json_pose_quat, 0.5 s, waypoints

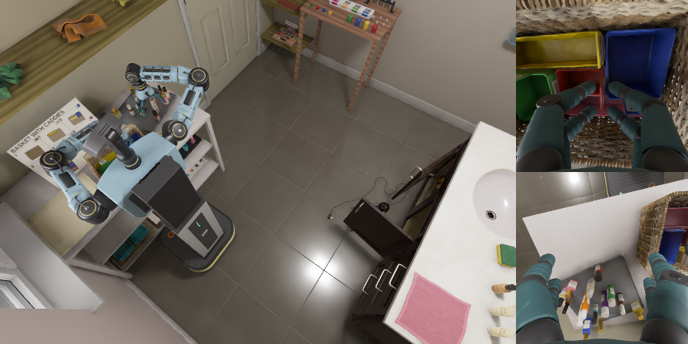R 372 -327 1032, -6 1 -100, 20 98 0, 112, tips 19 -66 131, 19 66 131, -19 66 131, -19 -66 131. L 403 -88 904, 3 7 -100, -22 -97 -8, 15, tips 19 16 130, 19 -15 131, -19 -15 131, -19 16 131. Base. Camera -699 122 2210, 28 -34 -90, -81 -59 -3
{"right": {"position": [0.372, -0.327, 1.032], "rotation": [0.031, -0.100, -0.995, -0.004], "gripper": 0.112, "thumb": [0.019, -0.066, 0.131], "index": [0.019, 0.066, 0.131], "middle": [-0.019, 0.066, 0.131], "ring": [-0.019, -0.066, 0.131]}, "left": {"position": [0.403, -0.088, 0.904], "rotation": [0.038, -0.993, 0.109, -0.010], "gripper": 0.015, "thumb": [0.019, 0.016, 0.130], "index": [0.019, -0.015, 0.131], "middle": [-0.019, -0.015, 0.131], "ring": [-0.019, 0.016, 0.131]}, "base": [0.000, 0.000, 0.000]}

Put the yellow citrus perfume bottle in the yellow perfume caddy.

{"right": {"position": [0.371, -0.326, 1.033], "rotation": [0.031, -0.094, -0.995, -0.003]}, "left": {"position": [0.395, -0.044, 1.004], "rotation": [0.036, -0.997, -0.063, 0.001], "gripper": 0.106, "thumb": [0.019, 0.064, 0.132], "index": [0.019, -0.063, 0.132], "middle": [-0.019, -0.063, 0.132], "ring": [-0.019, 0.063, 0.132]}}
